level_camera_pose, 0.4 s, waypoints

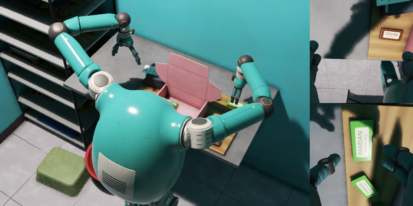R 422 1453 1323, -2 100 -2, -43 -3 -90, 67, tips 0 -43 145, 12 41 147, -12 41 146. L -151 1299 1457, 1 100 0, 85 0 -52, 126, tips 0 75 145, 12 -74 147, -12 -74 147. Base. Camera 2354, 0 75 66, 100 0 0
R605863581498600498457497410067t500500500i500500500m500500500 L462825614501600500585500448126t500500500i500500500m500500500 B500500500

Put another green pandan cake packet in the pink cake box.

R605876579499600498454498411067t500501500
